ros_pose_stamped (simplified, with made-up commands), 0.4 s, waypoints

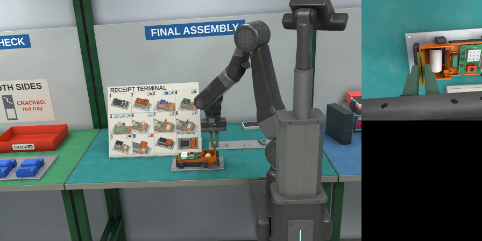R 328 262 101, 0 -1 -100, -1 100 -1, 9. Base. Camera -1277 261 840, 93 8 -36, 6 -100 -7
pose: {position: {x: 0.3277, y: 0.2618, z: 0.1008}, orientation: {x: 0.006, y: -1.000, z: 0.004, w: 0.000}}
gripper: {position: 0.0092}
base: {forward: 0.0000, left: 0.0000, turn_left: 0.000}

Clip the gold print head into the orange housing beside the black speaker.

pose: {position: {x: 0.3342, y: 0.3166, z: 0.0885}, orientation: {x: -0.002, y: -1.000, z: 0.002, w: -0.001}}
gripper: {position: 0.0000}
